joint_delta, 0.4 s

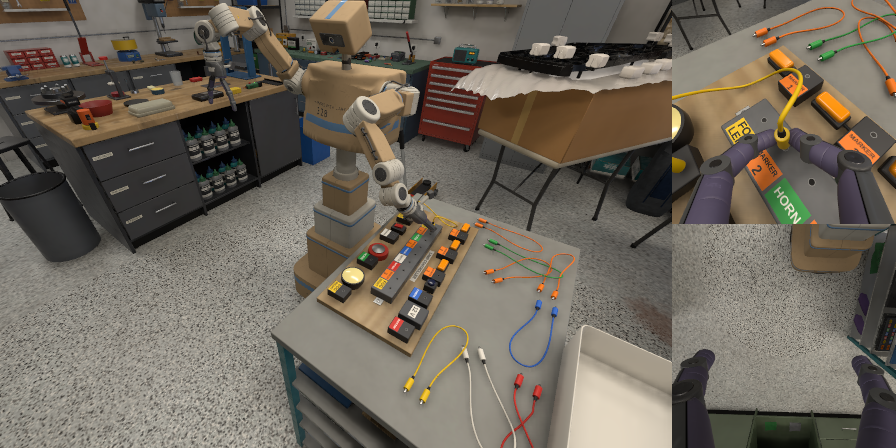R joints 147 11 -144 67 -85 63 32, 431 -291 1222, 2 0 -100, 0 100 0, 126, tips 0 -74 146, 0 74 147. L joints 97 -5 130 87 23 48 49, 257 551 914, -61 41 -68, 56 83 0, 6, tips 0 11 145, 0 -12 146. Torso joints 528. Base. Camera 1125 785 1551, -64 -48 -60, -60 80 0

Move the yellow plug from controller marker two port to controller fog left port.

Ri500500500 L505484484564505460477494t500468480i500545465 B500500500
